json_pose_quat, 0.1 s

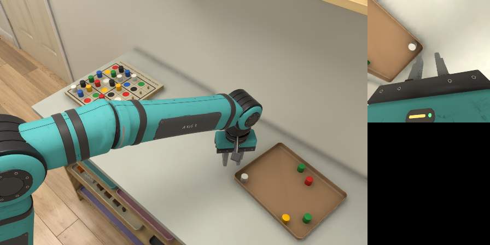R 761 70 81, -1 1 -100, -93 37 1, 30. Camera 364 -394 886, 31 61 -73, 89 -45 0
{"arm": {"position": [0.761, 0.070, 0.081], "rotation": [0.000, 0.562, -0.827, -0.004], "gripper": 0.030}}

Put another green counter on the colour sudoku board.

{"arm": {"position": [0.796, 0.003, 0.080], "rotation": [0.001, 0.559, -0.829, -0.001]}}
